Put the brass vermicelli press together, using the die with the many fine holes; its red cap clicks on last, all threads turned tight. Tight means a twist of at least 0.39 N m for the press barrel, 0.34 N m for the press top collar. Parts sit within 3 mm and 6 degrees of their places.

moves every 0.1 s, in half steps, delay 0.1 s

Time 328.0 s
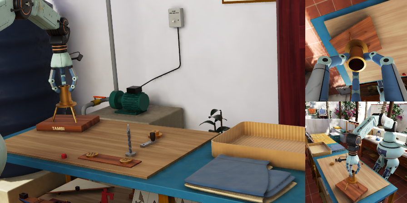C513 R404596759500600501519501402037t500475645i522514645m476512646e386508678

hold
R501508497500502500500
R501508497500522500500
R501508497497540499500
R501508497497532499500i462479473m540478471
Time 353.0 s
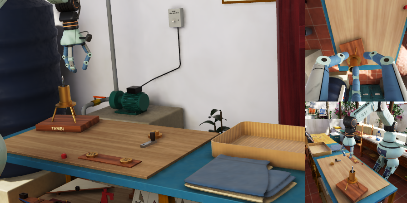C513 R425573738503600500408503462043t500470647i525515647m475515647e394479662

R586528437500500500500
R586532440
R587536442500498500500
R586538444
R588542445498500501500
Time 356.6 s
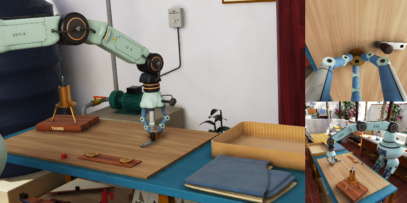C513 R495630701500600500408500460022t500482646i518511646m484509646e435529651

hold
Rt500526485i467479474m533483475
R501496502t500522488i471481479m529486480
hold
hold
hold
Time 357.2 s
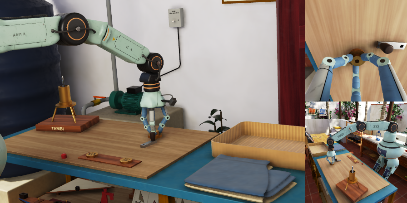C513 R495629701500600500408500460022t500482646i518511646m484509646e435529651

R496492498500498500500
R493482495
R483466491500494500500
R473450490500490500500t500524487i469481477m531485479
R460432495500488500500t500527484i466479473m534483475
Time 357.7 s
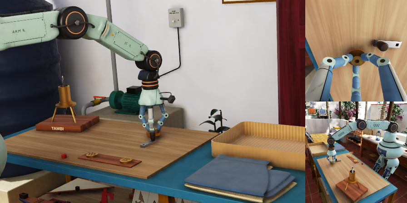C513 R493626700500600500409500458022t500482646i518511646m484509646e434522651

R448424502500486500500t500530481i463477468m537481470
R437420510498484501500t500531480i462476466m538481468
R428420520499484503500
R423426530499482503500
R422432537498482501500
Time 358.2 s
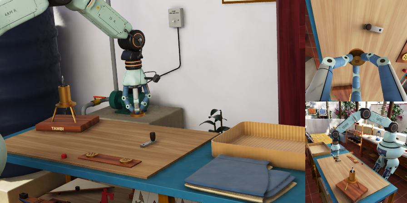C513 R480608701501600500415501447022t500483646i518510646m484509646e425496651

R422438542500484500500
R423442546500484500500
R420446550499482503500
R419450555499482503500
R420454557500484500500
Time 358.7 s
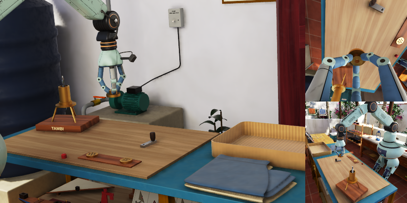C513 R456590713500600500426500433022t500483646i518510646m484509646e411482654

R421454559500484500500
R419458560500482500500
R420460561501482502500
R423464562501484502500
R421468563500484500500
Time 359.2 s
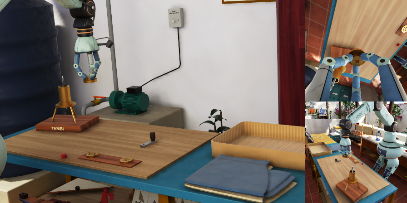C513 R434578729500600500438500422022t500483646i518510646m484509646e399478659

R420472566500482500500
R422474569501482502500i461477465
R427482569501484502500
R434490565500486500500
R447502557500488500500
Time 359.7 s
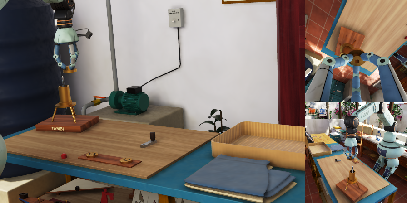C513 R414571746500600500450500413022t500483646i518510646m484509646e389485667

R464514546500490500500
R482518529501492502500
R493514516
R499508507m538482469
hold
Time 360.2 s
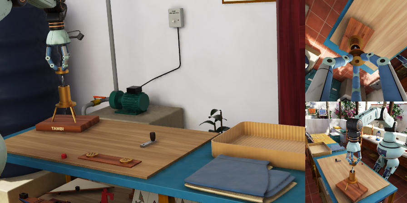C513 R404573758500600500459500409022t500483646i518510646m484509646e385498675

hold
hold
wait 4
R498504501
R498512501
R499520503
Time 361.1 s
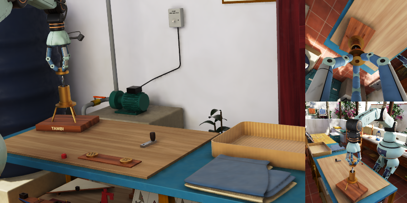C513 R404574759500600500459500409022t500483646i518511646m485509646e385498675

R501524502
R500524500
R499524498t501530481m538482469
R500528500
R500528500
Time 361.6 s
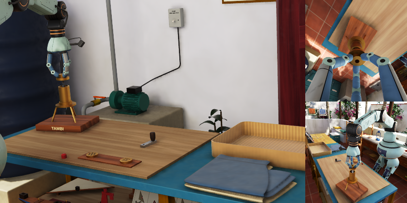C513 R404581759499600500459500409022t500483646i518510646m485509646e385501676

R500524500
R500518500
R500514500
R499512498
R500506500
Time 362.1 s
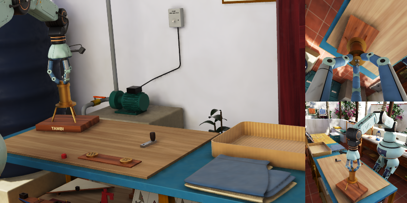C513 R404587759500600500459500409022t500483646i518510646m485510646e385504677

hold
hold
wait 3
R499500498
hold
hold
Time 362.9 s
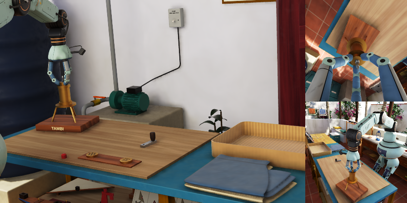C513 R404588759500600500459500409022t500483646i518510646m485509646e385504677

R501502497500524500500
R501502497500550500500t501529481i460478465m537482470
R501502497500574500500
R501502497499594498500
R501502497499604498500
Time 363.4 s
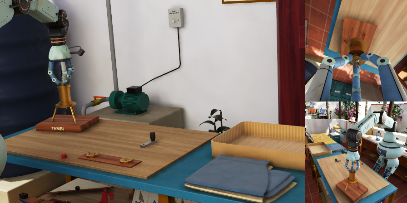C513 R404588759500600500438500422022t500482646i518510646m485509646e385504677

R501502497500606500500
R501500497500606500500
R498500497500604500500
R498502497500604500500
R498502497500604500500t501529481i460477463
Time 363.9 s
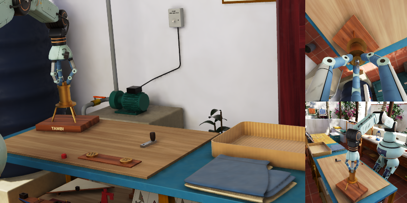C513 R404588759500600500401500516022t500482646i518511646m484509646e386504677

R498500497499606498500t501529482i461478465
R496500498499606498500
R497502499500606500500
R497502499500606500500
R497500499500604500500
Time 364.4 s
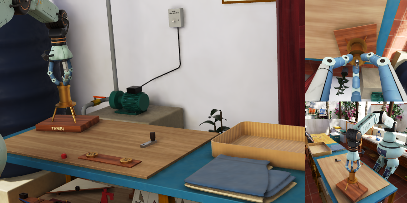C513 R404588758500600500449500586022t500482646i517511646m484509646e386504677

R497500499499604498500
R497500499499602498500
R497500499502604499500
R497500499502604499500
R498500501499604498500
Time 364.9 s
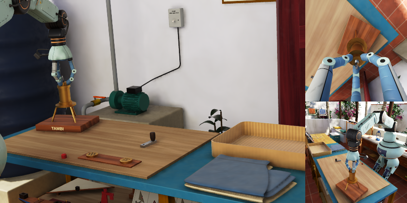C513 R404588758500600500552500586022t500483646i517511646m484509646e386503676

R498500501499602498500
R498500501500602500500
R498502501500604500500
R498500501500604500500
R499500503499604498500t501529482m538483470
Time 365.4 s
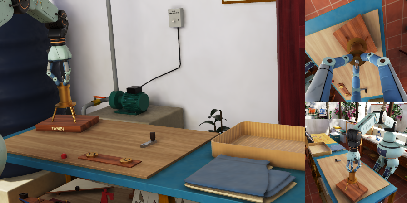C513 R403588758500600500600500504022t500483646i518511646m484509646e385503677

R501502502499604498500
R500502500502602499500
R500502500500604500500
R501500502500604500500
R501502502499600498500t501523487i468482476m530486480
